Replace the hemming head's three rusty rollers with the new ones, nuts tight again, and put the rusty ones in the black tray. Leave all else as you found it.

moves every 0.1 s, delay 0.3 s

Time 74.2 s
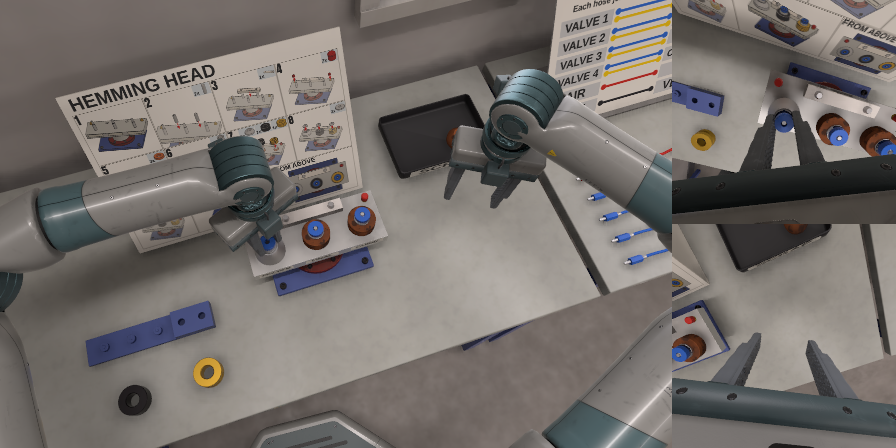C568 R561695344500600500598500479070e625639289 L472703326500600500579500561026e394634289

L499500498500564500500e501511503
L498500498501564501500
L498500498501563501500
L498500498501563501500
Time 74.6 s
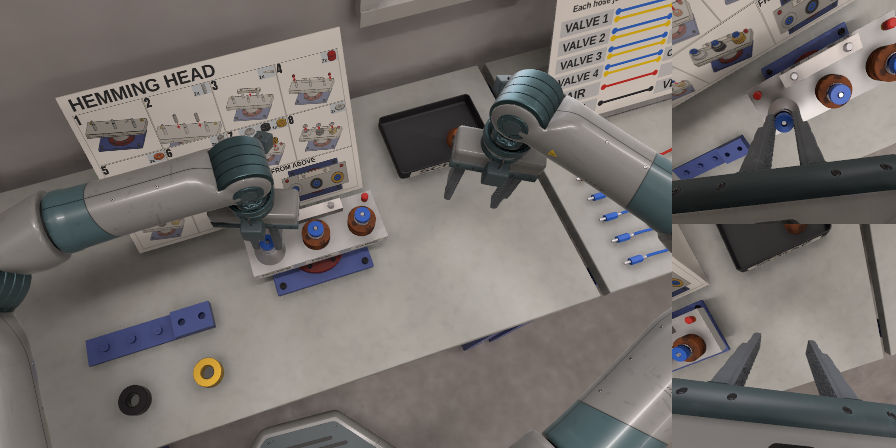C568 R561695344500600500598500479070e625639289 L472703326501600500599499487026e394638290

L498500498500563501500
L498500498500563501500e502509502
L497500498500563500500
L497500498501563500500
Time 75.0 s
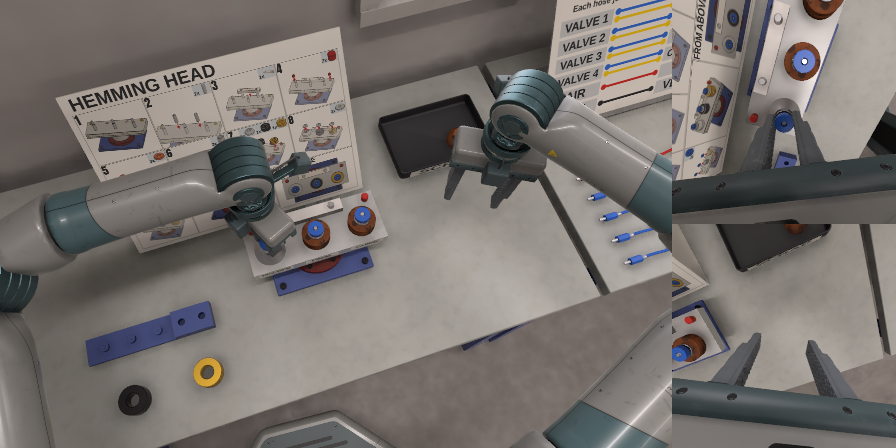C568 R561695344500600500598500479070e625639289 L472703326501600500561500421026e394641291

L497500499501563500500e502507502
L497500499501563500500
L497500499501563500500
L497500499501563500500
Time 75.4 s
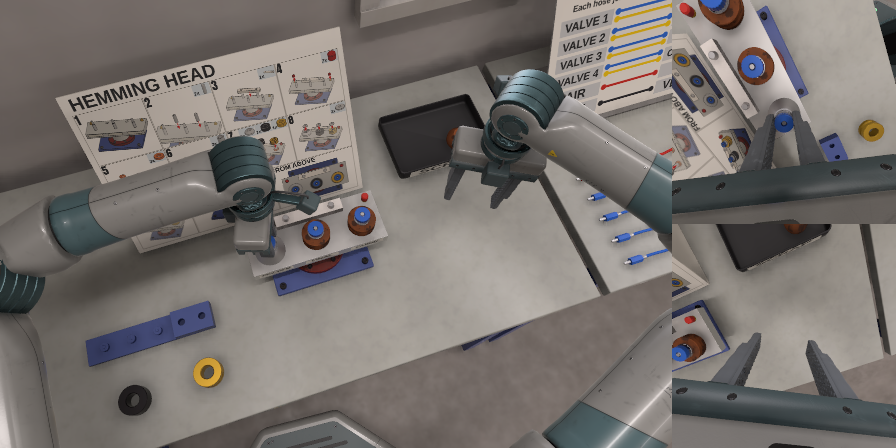C568 R561695344500600500598500479070e625639289 L472703325501600500488500401026e394645292

L498500499501563500500e503506502
L498500500501563500500
L498500500501563500500
L498500500501563500500
